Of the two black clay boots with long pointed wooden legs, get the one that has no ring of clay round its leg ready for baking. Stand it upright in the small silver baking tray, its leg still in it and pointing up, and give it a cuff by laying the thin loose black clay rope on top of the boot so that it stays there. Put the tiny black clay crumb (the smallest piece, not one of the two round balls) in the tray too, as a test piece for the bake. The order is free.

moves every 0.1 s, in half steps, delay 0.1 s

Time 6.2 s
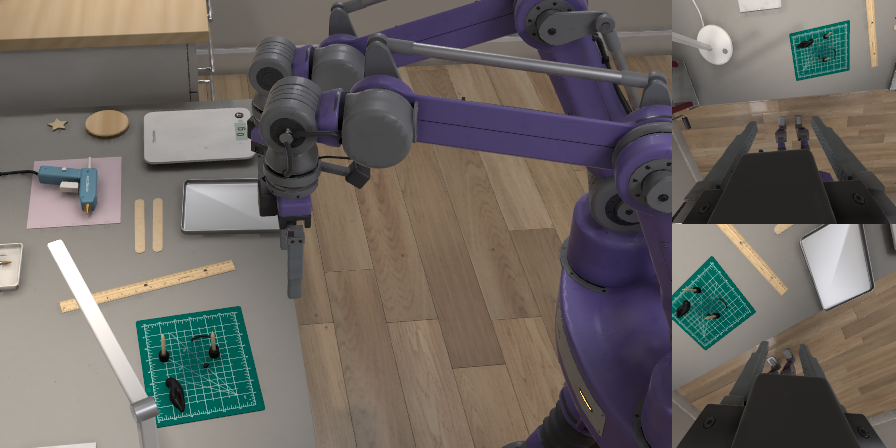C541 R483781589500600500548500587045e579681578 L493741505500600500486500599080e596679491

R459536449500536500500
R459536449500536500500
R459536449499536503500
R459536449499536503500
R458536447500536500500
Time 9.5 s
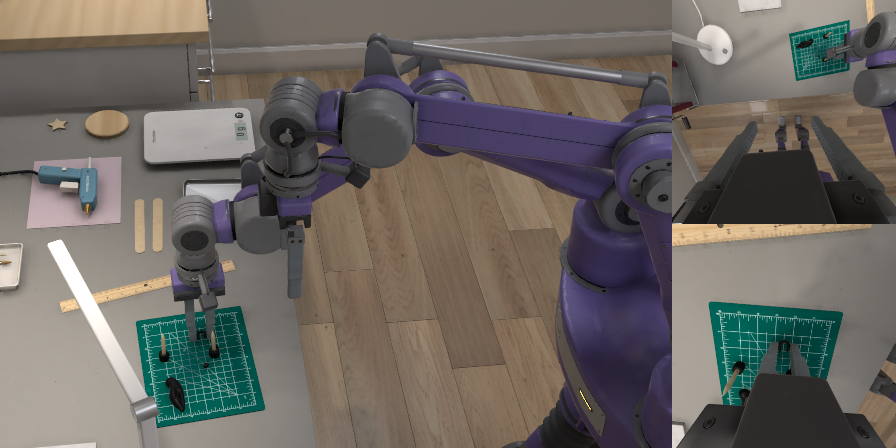C541 R456829554500600500598500522017e545719565 L493741505500600500486500599080e596679491

hold
hold
R500482500
R500460500
R500438500
R498424496
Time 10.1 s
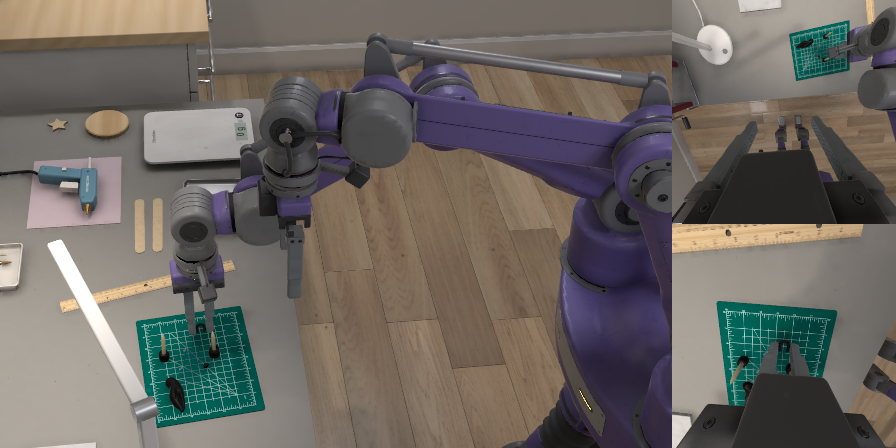C541 R455823554500600500598500522017e546716565 L493741505500600500486500599080e596679491

R484428483
R468446469
R452470456
R444490446
R454498456
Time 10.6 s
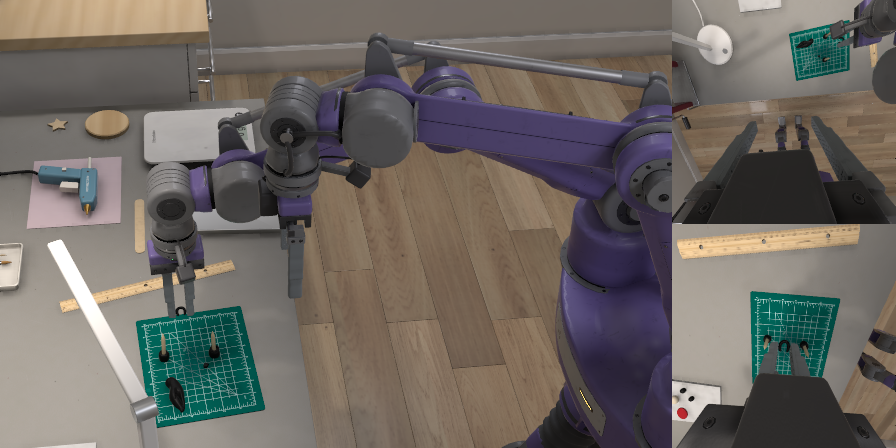C541 R447808546501600500598500522017e546716563 L493741505500600500486500599080e596679491

R471500470
R485500485
hold
hold
hold
